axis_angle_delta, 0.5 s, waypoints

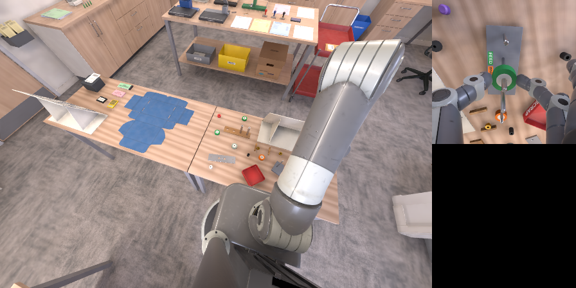R 400 -186 923, -2 1 -100, -93 36 2, 35, tips 0 -30 176, 30 100 174, 0 28 178, -30 99 174. Base. Camera 2 177 1722, 45 15 -88, 31 -95 0

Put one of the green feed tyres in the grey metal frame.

position: 0.0 0.1 -7.1; rotation: -0.14 -0.98 0.10 0.2; gripper: 2.0; thumb: 0.0 0.6 -0.2; index: 0.0 0.1 -0.1; middle: 0.0 -0.6 -0.1; ring: 0.0 0.2 -0.1
base: 0.0 0.0 0.0
